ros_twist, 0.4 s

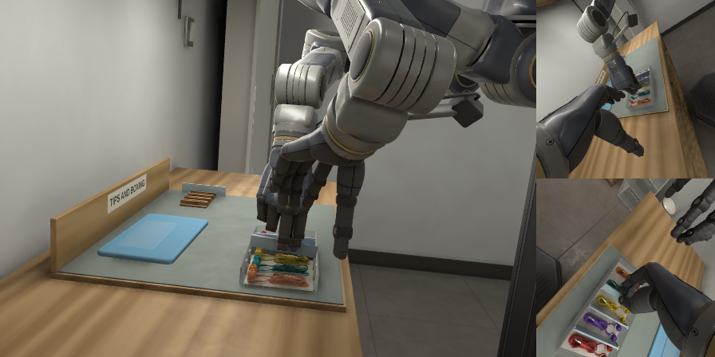R 392 225 62, 7 -32 -94, -4 95 -32, 0, tips 15 41 124, 24 54 125, 5 53 125, -10 43 56, -22 42 51. L 349 394 145, 8 -18 -98, -40 89 -20, 96, tips 15 12 123, 21 -106 124, 4 -106 125, -13 -107 122, -28 -104 102. Base. Camera 359 977 313, 9 -97 -21, -99 -11 8

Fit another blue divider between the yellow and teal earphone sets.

right_twist: {linear: {x: 0.005, y: 0.002, z: -0.013}, angular: {x: -0.01, y: 0.12, z: 0.00}}
right_gripper: {position: 0.000}
right_thumb: {thumb_x: 0.000, thumb_y: 0.000, thumb_z: 0.000}
right_index: {index_x: 0.000, index_y: 0.000, index_z: 0.000}
right_middle: {middle_x: 0.000, middle_y: 0.000, middle_z: 0.000}
right_ring: {ring_x: 0.000, ring_y: 0.000, ring_z: 0.000}
right_little: {little_x: 0.000, little_y: 0.000, little_z: 0.000}
left_twist: {linear: {x: 0.000, y: 0.000, z: 0.000}, angular: {x: 0.00, y: 0.00, z: 0.00}}
left_gripper: {position: 0.096}
left_thumb: {thumb_x: 0.000, thumb_y: 0.000, thumb_z: 0.000}
left_index: {index_x: 0.000, index_y: 0.000, index_z: 0.000}
left_middle: {middle_x: 0.000, middle_y: 0.000, middle_z: 0.000}
left_ring: {ring_x: 0.000, ring_y: 0.000, ring_z: 0.000}
left_little: {little_x: 0.000, little_y: 0.000, little_z: 0.000}
cmd_vel: {linear: {x: 0.000, y: 0.000}, angular: {z: 0.000}}
